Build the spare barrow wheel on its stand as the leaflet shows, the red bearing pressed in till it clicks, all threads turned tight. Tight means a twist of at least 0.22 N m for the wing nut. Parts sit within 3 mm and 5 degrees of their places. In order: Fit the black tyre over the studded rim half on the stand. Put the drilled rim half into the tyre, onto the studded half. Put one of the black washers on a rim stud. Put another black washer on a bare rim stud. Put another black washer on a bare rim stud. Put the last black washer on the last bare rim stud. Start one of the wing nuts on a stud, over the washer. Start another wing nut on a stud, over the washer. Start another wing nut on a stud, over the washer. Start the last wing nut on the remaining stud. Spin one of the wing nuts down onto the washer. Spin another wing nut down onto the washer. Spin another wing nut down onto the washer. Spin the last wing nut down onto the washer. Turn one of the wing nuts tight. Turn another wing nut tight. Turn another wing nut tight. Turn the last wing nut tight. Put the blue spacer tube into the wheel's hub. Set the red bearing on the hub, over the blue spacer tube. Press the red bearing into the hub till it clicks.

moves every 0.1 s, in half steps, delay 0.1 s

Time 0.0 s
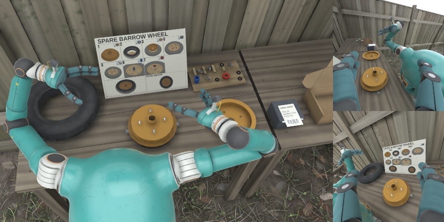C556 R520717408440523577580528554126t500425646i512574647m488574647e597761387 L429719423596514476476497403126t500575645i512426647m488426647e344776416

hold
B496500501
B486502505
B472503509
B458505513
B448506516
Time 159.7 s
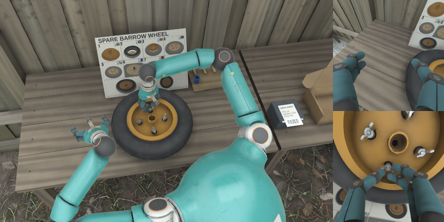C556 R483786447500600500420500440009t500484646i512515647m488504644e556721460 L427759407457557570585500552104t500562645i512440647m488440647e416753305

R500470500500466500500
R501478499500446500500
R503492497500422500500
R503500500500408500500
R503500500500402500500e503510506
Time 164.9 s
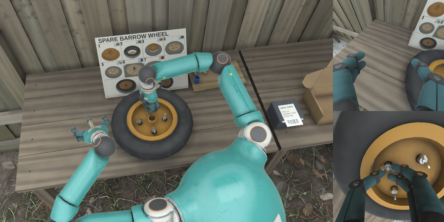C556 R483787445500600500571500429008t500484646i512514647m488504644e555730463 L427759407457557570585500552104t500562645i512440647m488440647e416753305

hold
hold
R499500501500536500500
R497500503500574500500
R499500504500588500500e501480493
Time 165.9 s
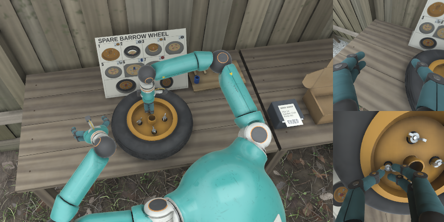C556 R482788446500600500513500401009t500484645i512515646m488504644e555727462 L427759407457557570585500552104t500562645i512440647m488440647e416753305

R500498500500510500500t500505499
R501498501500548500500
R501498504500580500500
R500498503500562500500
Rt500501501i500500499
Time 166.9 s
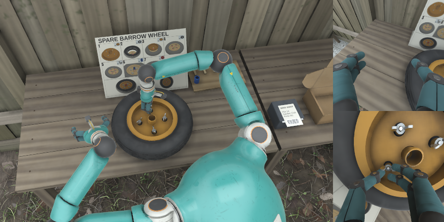C556 R482787446500600500476500403009t500484646i512515646m488504644e555726462 L426759407457557570585500552104t500562645i512440647m488440647e416753305

R501476496500468500500
R501466496500466500500t500500499i500499502
R510476493500444500500t500500499
R518492490500418500500t500499500i500500501
R521500490500406500500
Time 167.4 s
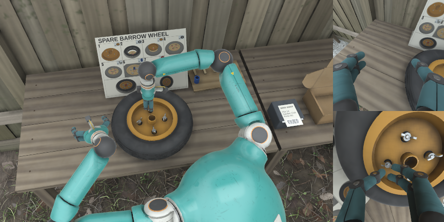C556 R484782445500600500519500402008t500485645i512515647m488504644e557726463 L427759407457557570585500552104t500562645i512440647m488440647e416753305

R523500489500400500500e516508510
R524500487500398500500e517506508
R524498487500400500500
R524500487500400500500
R523498489501398501500
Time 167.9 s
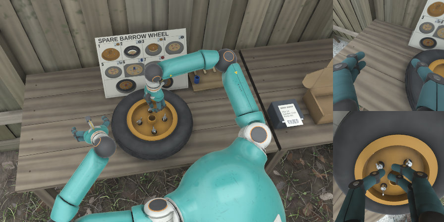C556 R490781442500600500590500456008t500484645i512514646m488504644e561729465 L427759407457557570585500552104t500562645i512440647m488440647e416753306

R523500489500398500500
R524498487501398499500e513508507
R524500487501398499500e513508507
R523498489500400500500e514512508
R523500489500400500500e514514508
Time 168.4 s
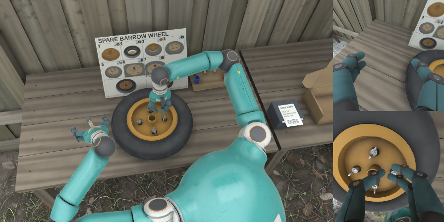C556 R496781439500600500587500548008t500484645i512514646m488504644e565732468 L427759407457557570585500552104t500562645i512440647m488440647e416753305

R523500489500400500500e513512507
R520500489500410500500e511508506
R517498492500426500500e510506504
R511498494500450500500e507508504
R507500496500472500500
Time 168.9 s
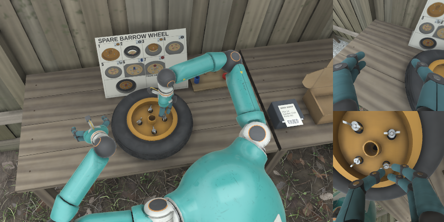C556 R502781436500600500526500597008t500484645i512514646m488504644e568735469 L427759407457557570585500552104t500562645i512440647m488440647e416753305

R503500497500488500500
R500500500
hold
hold
hold
R497504500500470500500
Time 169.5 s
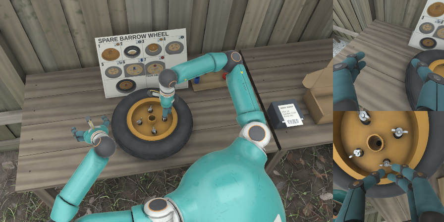C556 R502781436500600500518500598008t500484645i512514646m488504644e568735469 L427759407457557570585500552104t500562645i512440647m488440647e416753305

R496506499500440500500
R496506499500430500500
R496508499501436499500
R497512500500460500500
R499520499500486500500
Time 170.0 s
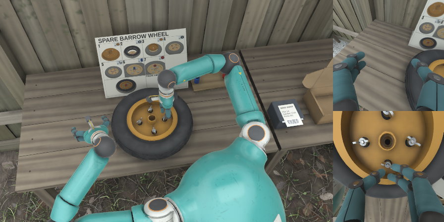C556 R501783435500600500468500595008t500484645i512514646m488504644e566739470 L427759407457557570585500552104t500562645i512440647m488440647e416753305

R500524500
R500522500500504500500
R500512500500522500500e501494499
R500506497500546500500m500501501
R499502496500572500500m500503502
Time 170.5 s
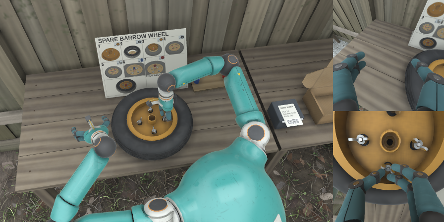C556 R501787435500600500477500597007t500484645i512514646m488503644e566740470 L427759407457557570585500552104t500562645i512440647m488440647e416753305

R501500496500592500500m500502501
R499498496500600500500m500501500
R496500496500602500500t500501500m500499499e501480496
R496500496499602501500
R496498496499602501500t500501500
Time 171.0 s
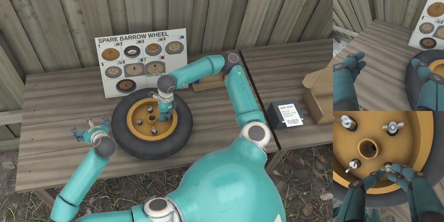C556 R501787434500600500559500581008t500484645i512514646m488505644e567736469 L427759407457557570585500552104t500562645i512440647m488440647e416752305

R494498497500602500500
R493500499500602500500
R494500500500602500500e499480493
R494498500500598500500t500499500
R497498500500578500500t500498500
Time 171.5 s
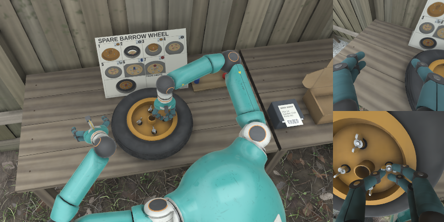C556 R500787433500600500600500499007t500485645i512515647m488504644e566732468 L427759407457557570585500552104t500562645i512440647m488440647e416753305

R497500500500554500500t500497500
R497500500500528500500i500498500
R499498499500510500500
R500498500
hold
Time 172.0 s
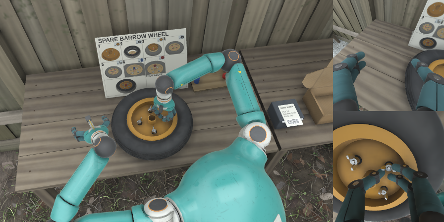C556 R500787433500600500594500465009t500483645i512514647m488504644e566731468 L427759407457557570585500552104t500562645i512440647m488440647e416753306

R499500499500504500500
R499500501500522500500
R497500503499542501500
R496500501499556501500e501488496
R496500501500562500500
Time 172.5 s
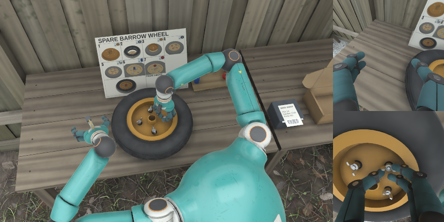C556 R499787434500600500581500442009t500483645i512514647m488504644e566730467 L427759407457557570585500552104t500562645i512440647m488440647e416753305

R497500503500564500500t500502500i500500499
R497500503500562500500t500503501i500501499
R497500503500556500500t500504501
R497500500500548500500t500505500i500500499
R499500499497530500500i500498499
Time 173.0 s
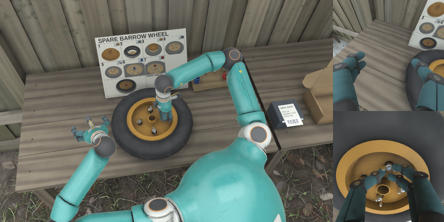C556 R499787435500600501542501409008t500485646i512516647m488504644e566727466 L427759407457557570585500552104t500562645i512440647m488440647e416753306

Rt500502499i500497499
hold
hold
R500496497500486500500
R500490497500468500500e501494499
